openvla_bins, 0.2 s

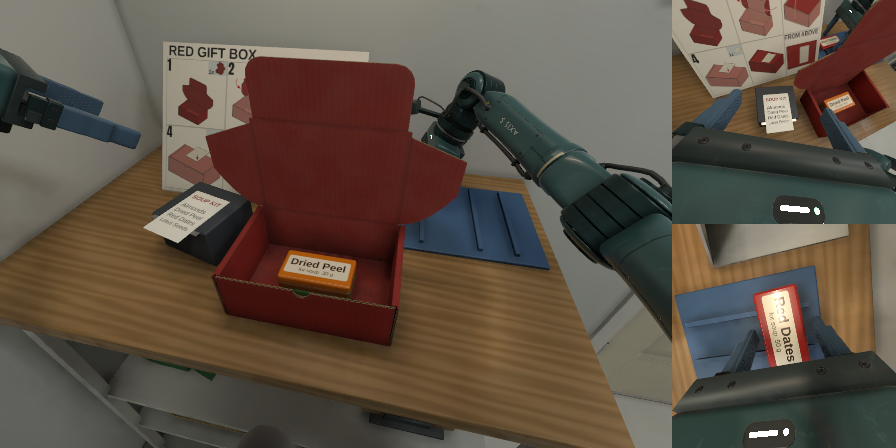R 157 -83 680, -41 66 63, 16 -63 76, 75. L -276 -126 391, 51 13 85, 72 48 -50, 110. Base. Camera 406, 0 -77 -64

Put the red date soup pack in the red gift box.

128 129 129 128 128 128 173 128 128 128 128 128 128 255 128 128 128
